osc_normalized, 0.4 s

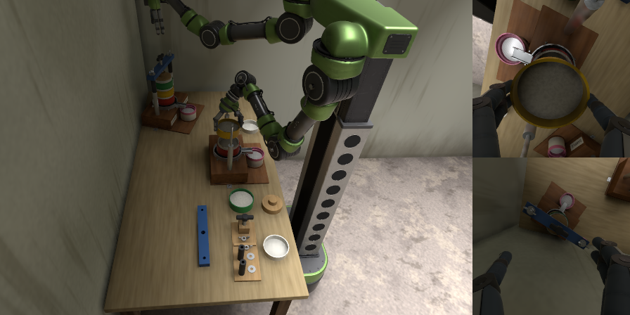R 661 -642 514, 0 0 -100, -34 94 0, 124, tips 0 -71 146, 12 70 147, -12 70 147. L 326 -190 230, 1 0 -100, 95 31 1, 104, tips 0 60 145, 12 -61 147, -12 -61 147. Base. Camera 454 1000 1135, -11 -73 -68, -99 10 6

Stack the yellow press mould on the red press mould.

[0.000, 0.000, 0.000, 0.000, 0.000, 0.000, -0.96, 0.000, 0.000, 0.000, 0.000, 0.000, 0.000, 0.000, 0.000, 0.000, -0.016, 0.098, -0.170, -0.007, 0.018, -0.013, -0.42, 0.000, 0.000, 0.000, 0.000, 0.000, 0.000, 0.000, 0.000, 0.000, 0.000, 0.000, 0.000]
